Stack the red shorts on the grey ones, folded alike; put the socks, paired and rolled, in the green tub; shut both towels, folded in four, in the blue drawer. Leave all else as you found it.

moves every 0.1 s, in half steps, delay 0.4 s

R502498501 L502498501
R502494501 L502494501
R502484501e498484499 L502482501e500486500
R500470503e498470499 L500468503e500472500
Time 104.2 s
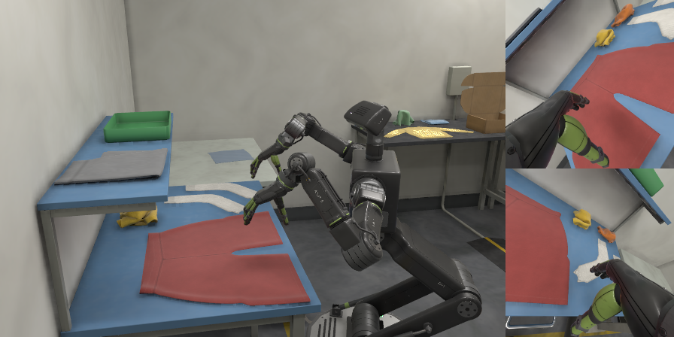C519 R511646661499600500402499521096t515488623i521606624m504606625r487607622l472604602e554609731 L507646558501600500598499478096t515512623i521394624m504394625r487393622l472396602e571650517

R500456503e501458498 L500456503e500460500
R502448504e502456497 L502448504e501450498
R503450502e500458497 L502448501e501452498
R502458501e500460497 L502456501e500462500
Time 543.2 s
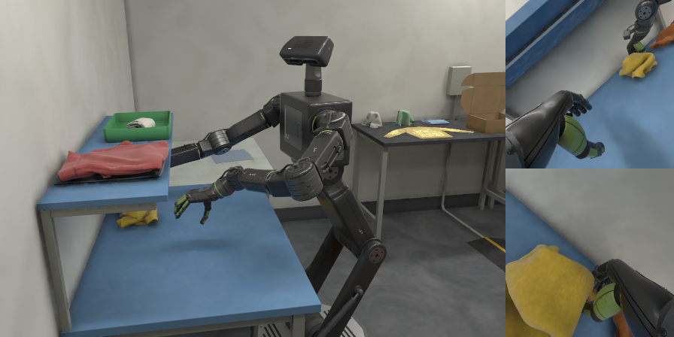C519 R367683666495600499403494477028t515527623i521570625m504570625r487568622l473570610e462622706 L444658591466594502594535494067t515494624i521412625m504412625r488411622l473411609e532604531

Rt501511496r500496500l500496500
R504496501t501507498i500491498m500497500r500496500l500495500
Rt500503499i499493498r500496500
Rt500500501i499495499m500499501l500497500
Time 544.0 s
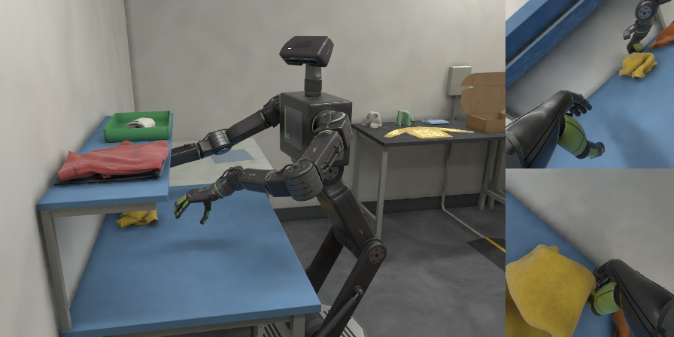C519 R367683666495600499403494477004t516542621i521562625m504561624r487559622l473561610e462622706 L444658591466594502594534494067t515494624i521412625m504412625r488411622l473411609e532604531

Rl500498500
R502496501t500498501l500499500
Rt500497501i501500500r500502500l500502500
R504494501t500500501r500500499l500500499
R504492501t500506498i500498499m500498499
Rt501512496i499495498m500497499r500498500l500498500
R502494501t501512496i499494498m500496499
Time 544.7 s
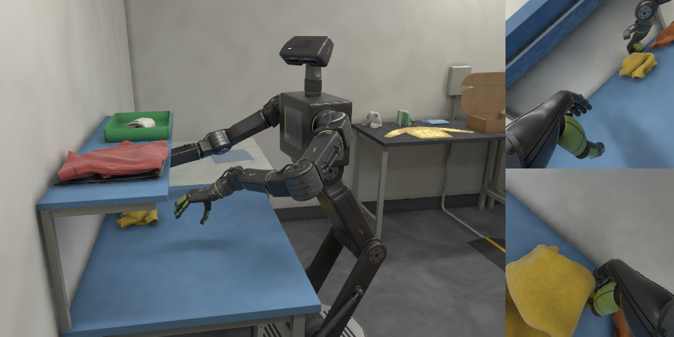C519 R367683666495600499403495477010t515536623i521561625m504561625r487557622l472559610e462622706 L444658591466594502594535494067t515494624i521412625m504412625r488411622l473411609e532604531

Rt501509497
R503494500i500495499
hold
hold
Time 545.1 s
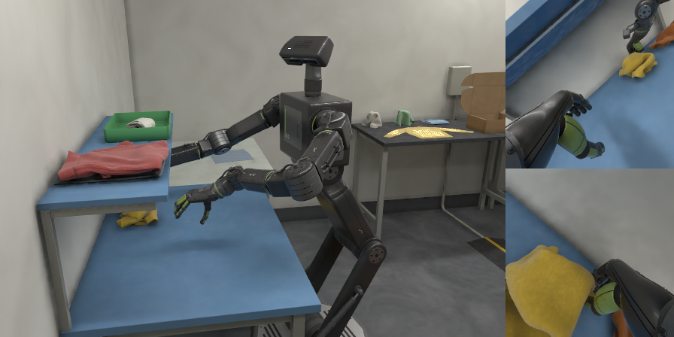C519 R367683666495600499403495477008t515537624i521560625m504560625r487557621l473559609e462622706 L444658591466594502594534494067t515494624i521412625m504412625r488411622l473411609e532604531

Rl500499500
hold
R504496501
hold
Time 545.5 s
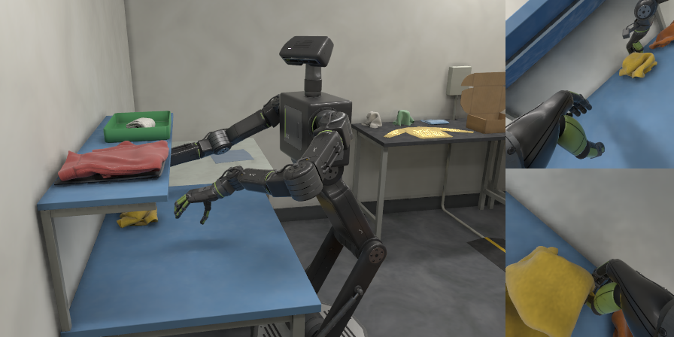C519 R367682666495600499403495477005t515539623i521559624m504558624r487556622l472558609e462622706 L444658591466594502594534494067t515494624i521412625m504412625r488411622l473411609e532604531

hold
R507482510497500510500r500499500
R514466518495500524500e519524576
R521462522493500527500
R525464523492498524500
R527466524494498525500
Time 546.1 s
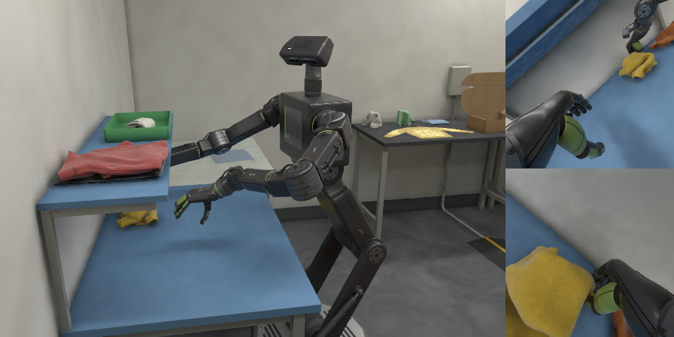C519 R367682666494600498403494477005t515539623i521559624m504558624r487556622l472557609e462622706 L444658591466594502594534494067t515494624i521412625m504412625r488411622l473411609e532604531

R530468524494500525500
R535470527492500524500
R536472529494500523500
R523482519497500515500
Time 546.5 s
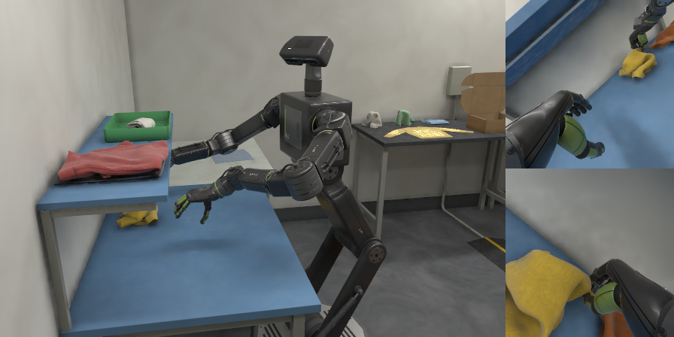C519 R371674671474596494406474477004t515540623i521560625m504558625r487555622l472557609e468627723 L444658592466594502594535494067t515494624i521412625m504412625r488411622l473411609e532604531

R508494506
hold
Rt501507498
hold
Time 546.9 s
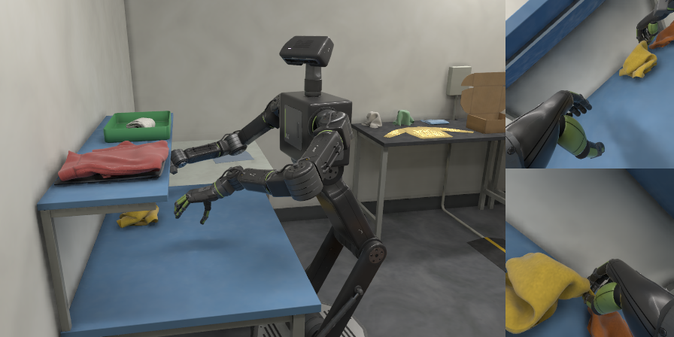C519 R377668677458590490412457479004t515540622i521560625m504559625r487555622l472557609e477632737 L444658592466594502594534494067t515494624i521412625m504412625r488411622l473411609e532604531

hold
Ri500493498 B497503499
B489510495
B478520489
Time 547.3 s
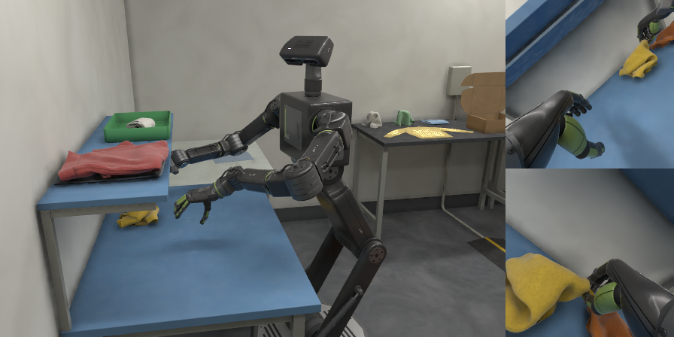C519 R377668677457590490413456479004t515540622i521560625m504559625r487555622l472557609e478633737 L444658591466594502594534494067t515494624i521412625m504412625r488411622l473411609e532604531

Rt501507498i499493498m500497499 B469529485
B462536482
B459539481
Rt501508497l500499500 B460537482
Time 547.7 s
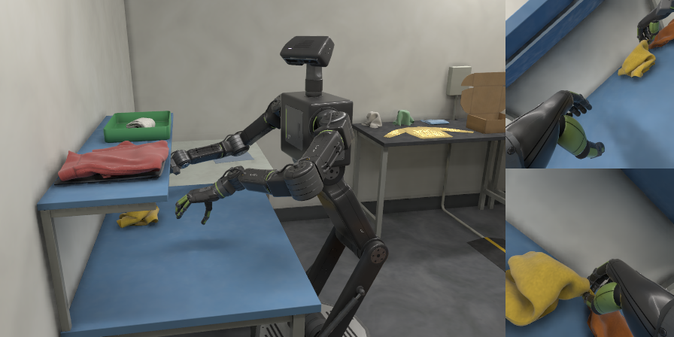C519 R380669678458590490412456480004t515540623i522560625m504559625r487555622l472557609e481633737 L446658592466594502594534493067t515494624i521412625m504412625r488411622l473411609e534603530

Rr500499500 B465532484
B474525487
B485515492
hold
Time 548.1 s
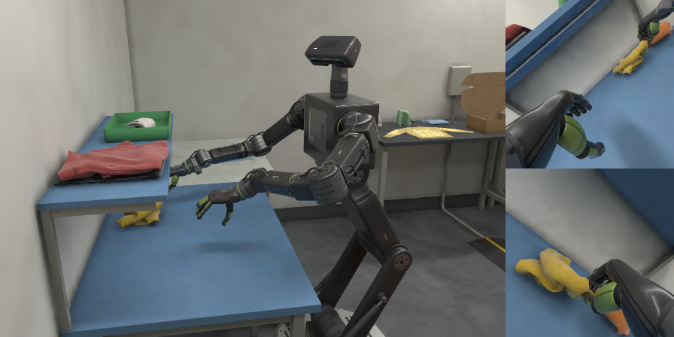C519 R404667677456590493412456485004t515541623i521560625m504559625r487555622l472557609e505633732 L466657587465594504593535488067t515494624i521412625m504412625r488411622l473411609e547603522

hold
hold
hold
hold
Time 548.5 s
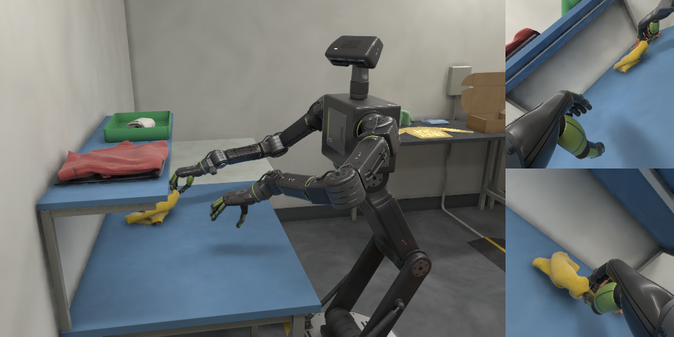C519 R417667676456590494411456488004t515541623i521560625m504559625r487554622l472556609e522633726 L475657584465594506593535485067t515494624i521412625m504412625r488411622l473411609e556604516

hold
hold
hold
hold
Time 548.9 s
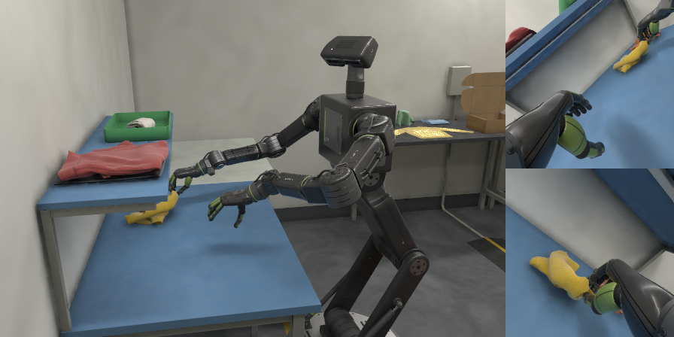C519 R415668677457590494411456488004t515541623i521560625m504559625r487554622l472556609e522633727 L473658585466594505593534485067t515494624i521412625m504412625r488411622l473411609e556604516

hold
hold
hold
R532482486500492503500 L508492489502506504500
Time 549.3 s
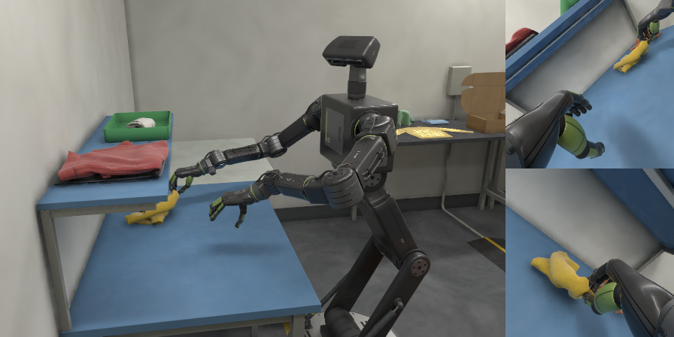C519 R416668676456590494411456488004t515541623i521560625m504559625r487554622l472556609e523633727 L474658585466594505593535485067t515494624i521412625m504412625r488411622l473411609e556604516

R559470473498484506500 L514488481503514507500
R569464469498480506500 L518486476503516507500
R568464468498478506500 L518488476503516507500
R561462467498478506500 L516488477504516508500
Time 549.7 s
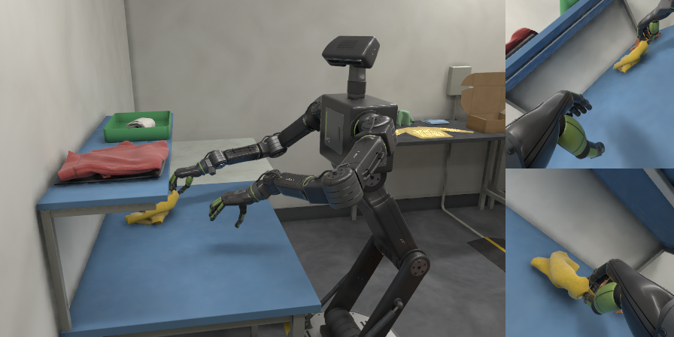C519 R416667676456590494411456487004t515541623i521560625m504559625r487554622l472556609e523633727 L474658585466594506592535485067t515494624i521412625m504412625r488411622l473411609e556604516

R556462467496480505500 L516490477504518508500
R553460467498480503500 L515488476503518507500
R551458467499480504500 L515488476503516507500
R546452467499482504500 L515488476504516505500
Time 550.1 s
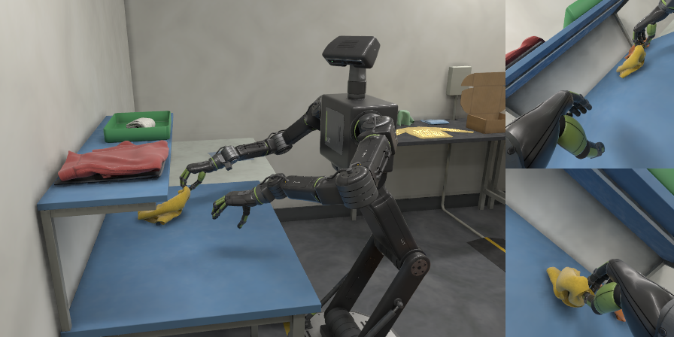C519 R431660669453587486417451475003t515541623i521560625m504559625r487554622l472556609e529632735 L477655580462592512588540475067t515494624i521412625m504412625r488411622l473411609e564601511

R545452466498484503500 L516490477504516505500
R540448465496488502500 L515488479504516508500
R540446465499488502500 L515488479504516508500
R537442465499488502500e482478502 L515488476503516507500
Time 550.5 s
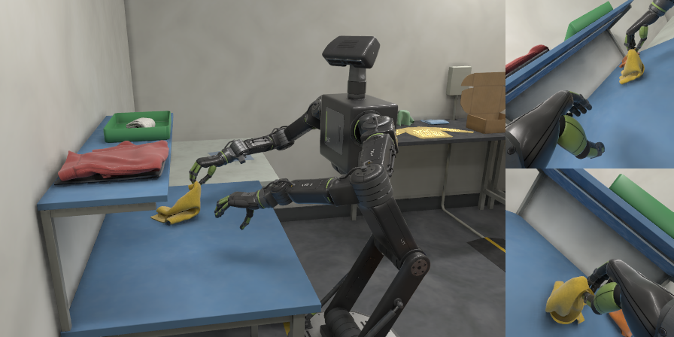C519 R442651661453585478423448463003t516541623i521560625m504558625r487554622l472556609e532628741 L480653575459589519582545465067t515494624i521412625m504412625r488411622l473411609e572598507

R536440464499490502500e478478499 L515488476503516507500
R533436465499490502500 L515490479503516507500
R533436465499488502500 L515490479504516508500
R530436465497488500500 L515488479504516508500
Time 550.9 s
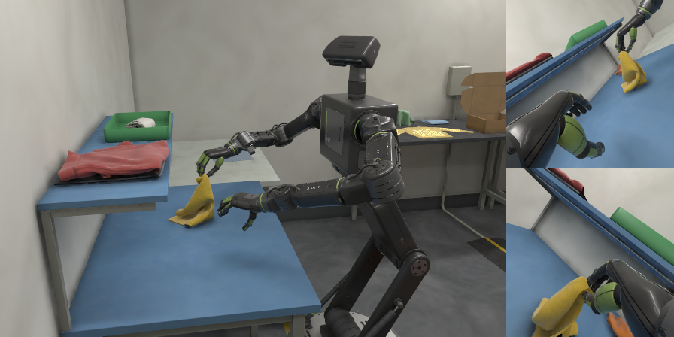C519 R450641654453584473427446458003t516541623i521560625m504558625r487554622l472556609e531625743 L483651571458587526575550457067t515494624i521412625m504412625r488411622l473411609e579596505

R526434467497490500500 L515488479504516505500
R525434469499490502500 L509492487500510503500
R524434470499490502500
R521434471499492502500
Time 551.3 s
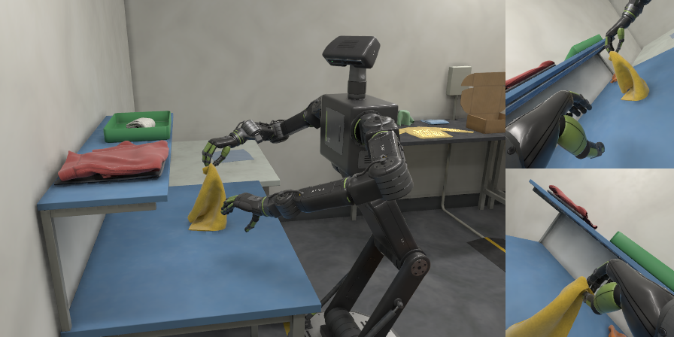C519 R458626645455583468432445451003t517541623i521560625m504558625r487554622l472556609e526621742 L486648565456583534566556449067t515494624i521412625m504412625r488411622l473411609e583593504

R520432472499494502500
R520430472498494499500
R519428474498494499500
R515426476499494502500
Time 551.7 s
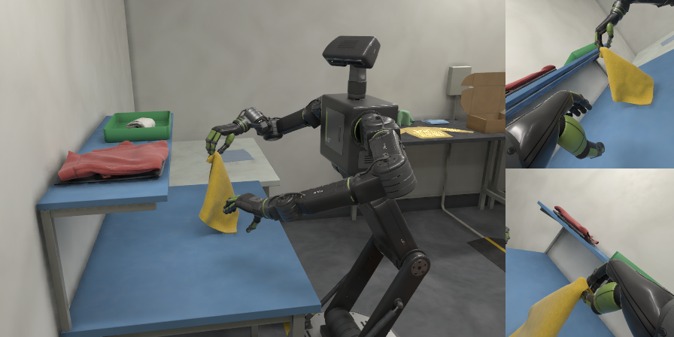C519 R463612638457583464437444447003t517541623i521560625m504558625r487554622l472556609e519617738 L488647563457582538561557446067t515494624i521412625m504412625r488411622l473411609e585591503

R514432478499494502500
R509458487
R504484498
hold
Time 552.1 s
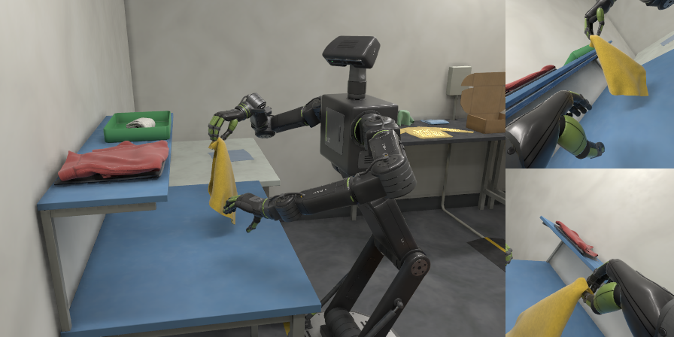C519 R467597632458582462439443445003t517541623i521560625m504558625r487554622l472556609e511612731 L488647563457582538561557446067t515494624i521412625m504412625r488411622l473411609e584591503

hold
hold
hold
R500500503 L503498502
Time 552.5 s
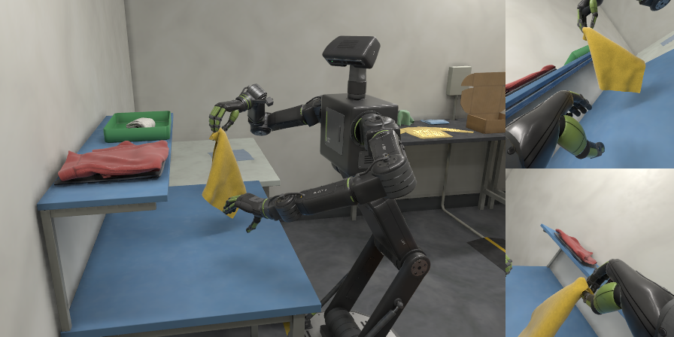C519 R468590629459582461440443443003t517541623i521560625m504558625r487554622l472556609e506607726 L488647563457582538561557446067t515494624i521412625m504412625r488411622l473411609e584591503

R499500504
hold
hold
hold
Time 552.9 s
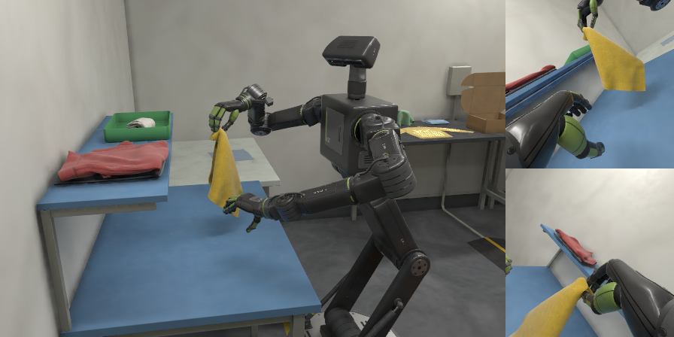C519 R468590629459582461440443444003t517541623i521560625m504558625r487554622l472556609e506607726 L488647563457582538561557446067t515494624i521412625m504412625r488411622l473411609e585591503

hold
hold
hold
hold
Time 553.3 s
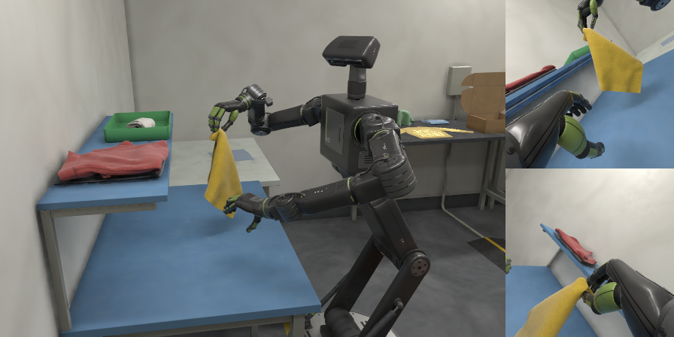C519 R467590629459582461440443444003t517541623i521560625m504558625r487554622l472556609e507607727 L488647563457582538561557446067t515494624i521412625m504412625r488411622l473411609e585591503

hold
hold
hold
hold
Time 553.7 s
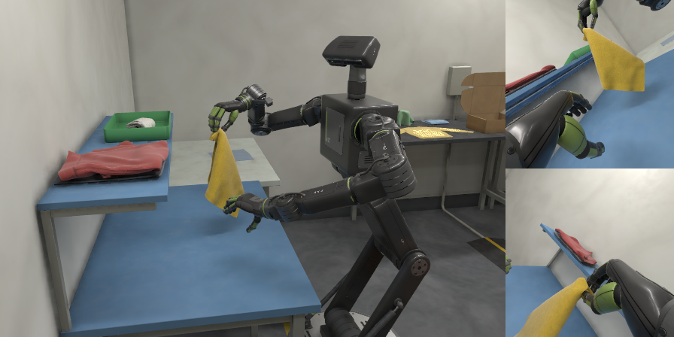C519 R467590629459582461440443444003t517541623i521560625m504558625r487554622l472556609e507607727 L488647563457582538561557446067t515494624i521412625m504412625r488411622l473411609e585591503

hold
hold
hold
hold
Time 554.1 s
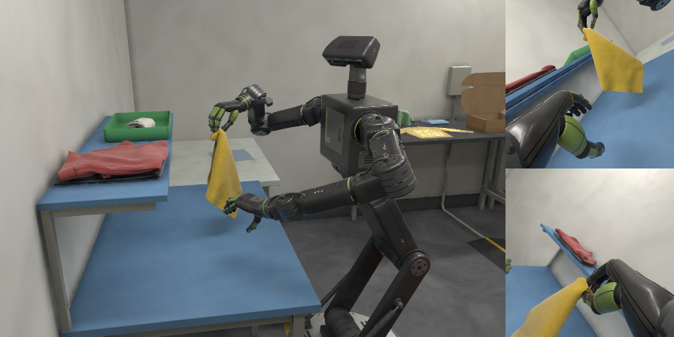C519 R467590629459582461440443444003t517541623i521560625m504558625r487554622l472556609e507607727 L488647563457582538561557446067t515494624i521412625m504412625r488411622l473411609e585591503

hold
hold
hold
hold
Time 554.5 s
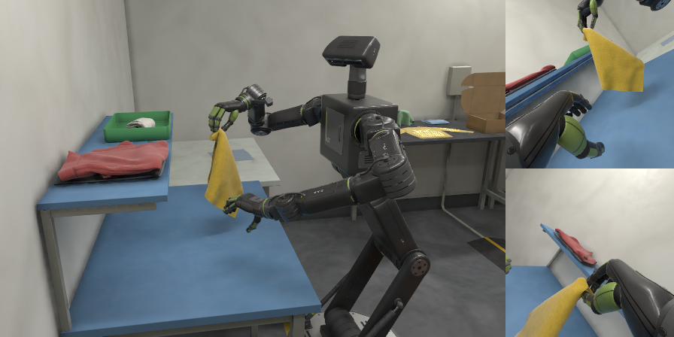C519 R467590629459582461440443444003t517541623i521560625m504558625r487554622l472556609e507607727 L488647563457582538561557446067t515494624i521412625m504412625r488411622l473411609e585591503

hold
hold
hold
hold
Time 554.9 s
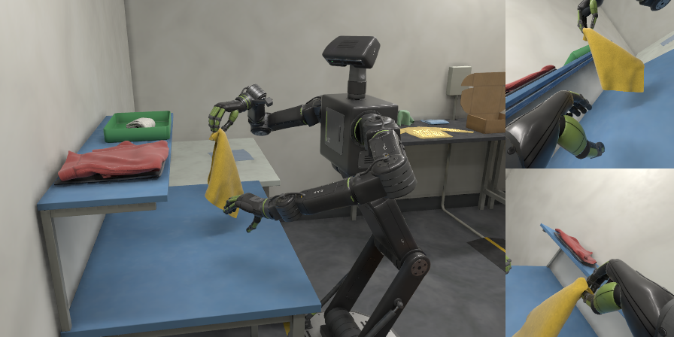C519 R467590629459582461440443444003t517541623i521560625m504558625r487554622l472556609e507607727 L488647563457582538561557446067t515494624i521412625m504412625r488411622l473411609e585591503

hold
hold
hold
hold
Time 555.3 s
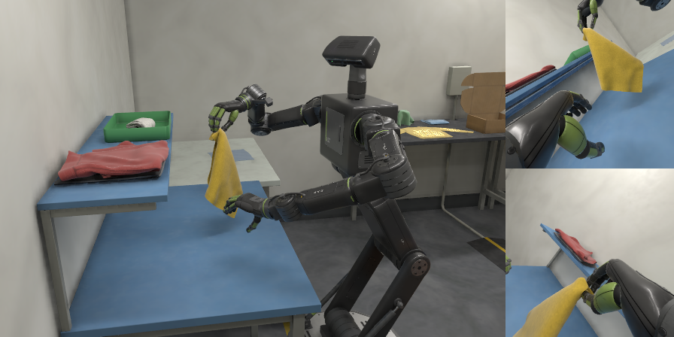C519 R467590629459582461440443444003t517541623i521560625m504558625r487554622l472556609e507607727 L488647563457582538561557446067t515494624i521412625m504412625r488411622l473411609e585591503

hold
hold
hold
hold
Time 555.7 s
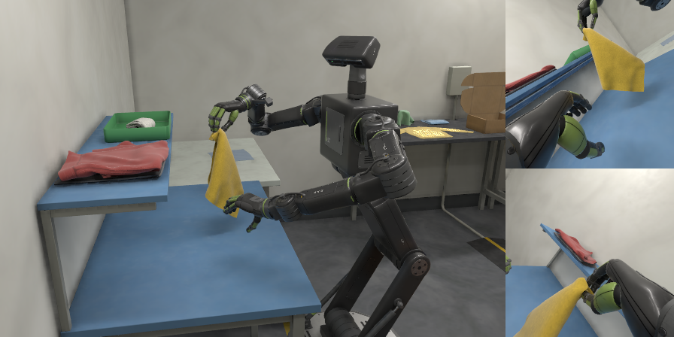C519 R467590629459582461440443444003t517541623i521560625m504558625r487554622l472556609e507607727 L488647563457582538561557446067t515494624i521412625m504412625r488411622l473411609e585591503

hold
hold
hold
hold
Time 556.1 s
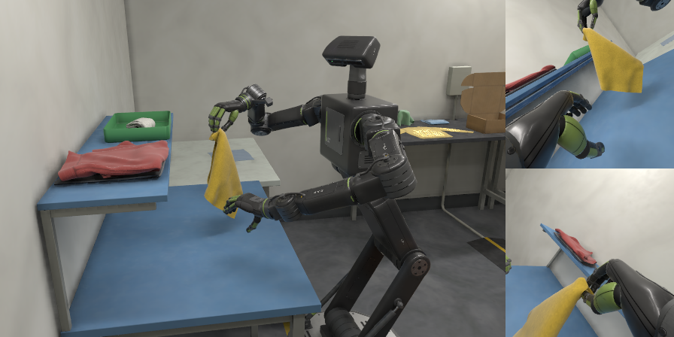C519 R467590629459582461440443444003t517541623i521560625m504558625r487554622l472556609e507607727 L488647563457582538561557446067t515494624i521412625m504412625r488411622l473411609e585591503

hold
hold
hold
hold
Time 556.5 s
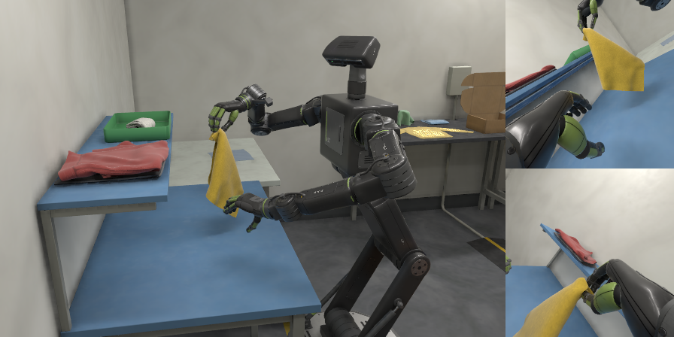C519 R467590629459582461440443444003t517541623i521560625m504558625r487554622l472556609e507607727 L488647563457582538561557446067t515494624i521412625m504412625r488411622l473411609e585591503

hold
hold
hold
hold
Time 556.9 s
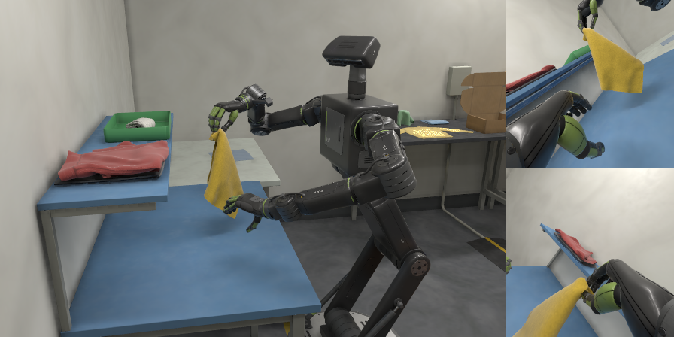C519 R467590629459582461440443444003t517541623i521560625m504558625r487554622l472556609e507607727 L488647563457582538561557446067t515494624i521412625m504412625r488411622l473411609e585591503

hold
hold
hold
hold
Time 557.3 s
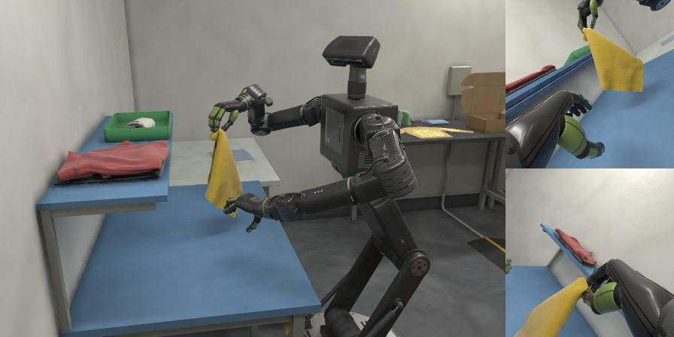C519 R467590629459582461440443444003t517541623i521560625m504558625r487554622l472556609e507607727 L488647563457582538561557446067t515494624i521412625m504412625r488411622l473411609e585591503

hold
hold
hold
hold
